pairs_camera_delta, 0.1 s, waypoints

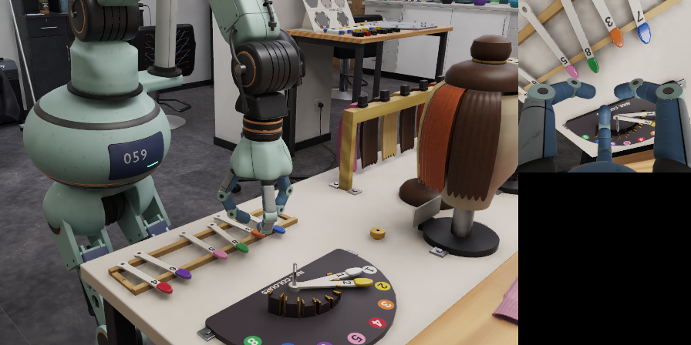R -1 83 831, -4 93 37, 96 13 -23, 29, tips 0 -22 132, 20 11 132, -20 11 133. Base. Camera 448, 1 -93 -36

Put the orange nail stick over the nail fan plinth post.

position x=-50 y=-20 z=+78 rotation rx=+0.0 ry=+17.3 rz=+5.7 grip=-1 thumb thumb_x=+0 thumb_y=+0 thumb_z=+0 index index_x=+0 index_y=+0 index_z=+0 middle middle_x=+0 middle_y=+0 middle_z=+0 | base forward=+0 left=+0 turn_left=+0.0
